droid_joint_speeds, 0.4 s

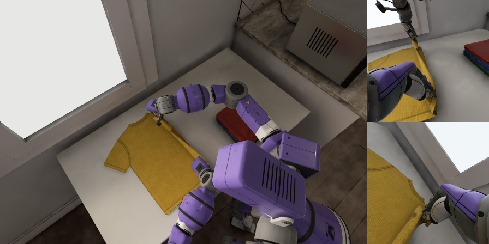R joints 128 46 -94 80 -120 76 -131, 661 -315 105, -12 -18 -98, 96 -27 -7, 0, tips 14 39 125, 21 50 125, 2 47 125, -12 47 122. L joints 101 16 -85 126 40 -76 88, 361 -154 47, -21 -33 -92, -89 46 4, 0, tips 14 -40 125, 22 -51 126, 5 -50 125, -12 -47 122. Torso joints 308. Base. Camera 340 231 1114, 16 -47 -87, -95 -31 -1

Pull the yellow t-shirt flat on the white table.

[-0.08, -0.27, -0.06, -0.22, -0.11, 0.04, 0.17, 1.00, 0.000, 0.000, 0.000, 0.000, 0.000, 0.000, 0.000, 0.000, 0.000, 0.000, 0.000, 0.000, -0.10, 0.21, 0.03, 0.01, 0.02, 0.36, -0.18, 1.00, 0.000, 0.000, 0.000, 0.000, 0.000, 0.000, 0.000, 0.000, 0.000, 0.000, 0.000, 0.000, 0.000, 0.000, 0.000, 0.000]
